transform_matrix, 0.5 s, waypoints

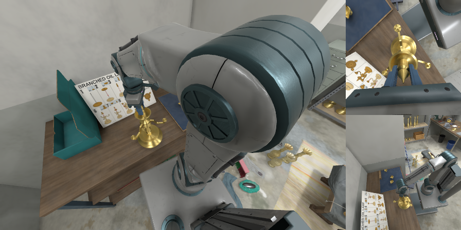R 372 105 271, 0 0 -100, -90 43 0, 27. Base. Head -25 52. Camera -8 119 679, 56 -26 -79, -42 -91 0
matrix: -0.432 -0.902 0.003 0.372 -0.902 0.432 -0.001 0.105 0.000 -0.003 -1.000 0.271; gripper: 0.027
base: 0.000 0.000 0.000
head: -0.434 0.907

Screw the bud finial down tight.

matrix: -0.998 0.068 0.000 0.372 0.068 0.998 -0.003 0.104 -0.001 -0.003 -1.000 0.271; gripper: 0.000
